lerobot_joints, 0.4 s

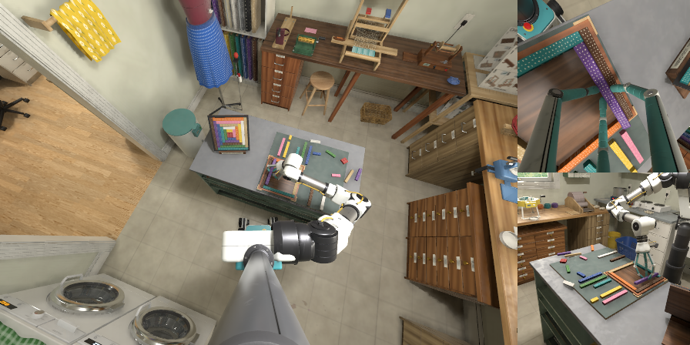R joints 31 49 -62 124 49 -70 53, 465 -102 54, 17 34 -93, 96 15 23, 21, tips 0 -15 199, 18 11 200, -13 6 199. Torso joints 486. Base. Camera 32 -10 1166, 36 0 -93, -1 -100 0
{"j1.pos": 31.5, "j2.pos": 49.4, "j3.pos": -61.9, "j4.pos": 123.8, "j5.pos": 49.0, "j6.pos": -70.1, "j7.pos": 53.4, "grip.pos": 12, "thumb_x.pos": 0.0, "thumb_y.pos": -15.4, "thumb_z.pos": 198.7, "index_x.pos": 17.6, "index_y.pos": 10.7, "index_z.pos": 199.6, "middle_x.pos": -12.9, "middle_y.pos": 5.7, "middle_z.pos": 198.5, "t1.pos": 486.4, "forward.pos": 0.0, "left.pos": 0.0, "turn_left.pos": 0.0}

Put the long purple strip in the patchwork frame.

{"j1.pos": 30.4, "j2.pos": 48.6, "j3.pos": -62.7, "j4.pos": 122.4, "j5.pos": 47.7, "j6.pos": -68.8, "j7.pos": 52.5, "grip.pos": 3, "thumb_x.pos": 0.0, "thumb_y.pos": -10.4, "thumb_z.pos": 196.7, "index_x.pos": 8.5, "index_y.pos": 3.8, "index_z.pos": 196.5, "middle_x.pos": -7.7, "middle_y.pos": 5.3, "middle_z.pos": 197.3, "t1.pos": 486.4, "forward.pos": 0.1, "left.pos": 0.1, "turn_left.pos": 0.0}
